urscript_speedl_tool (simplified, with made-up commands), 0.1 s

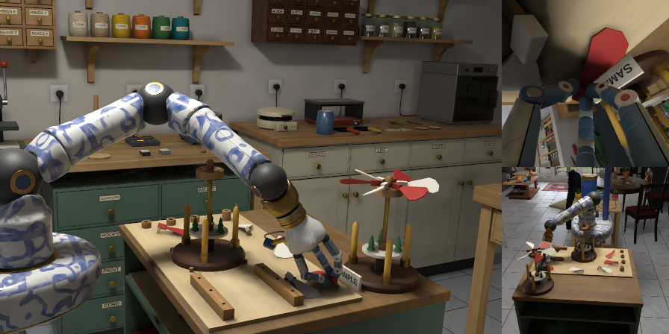R 187 483 1126, 56 82 10, 67 -52 53, 3, tips 0 -16 146, 5 4 145, -5 4 146. Base. Camera 519, 1 22 98, 100 -4 0

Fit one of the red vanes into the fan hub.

speedl(in_tool([0.003, 0.050, -0.102, 0.08, 0.02, 0.10]), a=5)
rq_move(227)
set_thumb([0.000, 0.000, 0.000])
set_index([0.000, 0.000, 0.000])
set_middle([0.000, 0.000, 0.000])
set_base([0.000, 0.000, 0.00])
